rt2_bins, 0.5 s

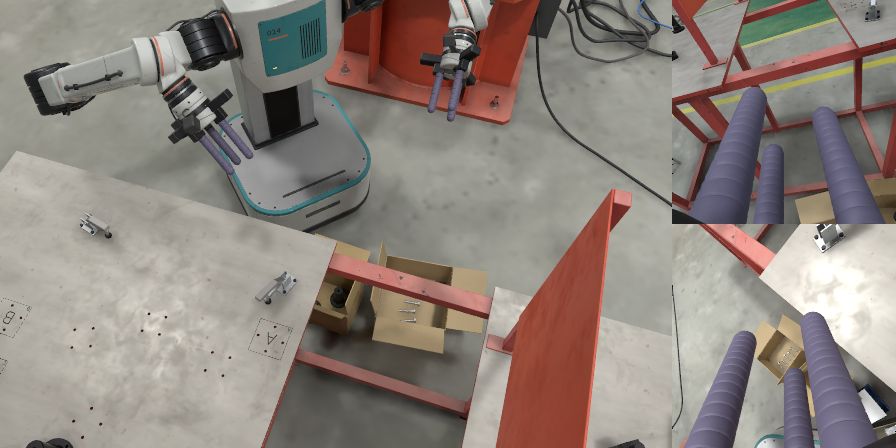R 553 -309 1044, 68 31 -66, 53 -83 16, 40. L 616 143 1022, 71 -65 -26, -69 -72 -6, 41. Camera 1262 -430 1989, -45 21 -87, 45 89 -1

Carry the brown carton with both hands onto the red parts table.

0 150 201 71 129 150 145 168 159 157 58 129 134 138 166
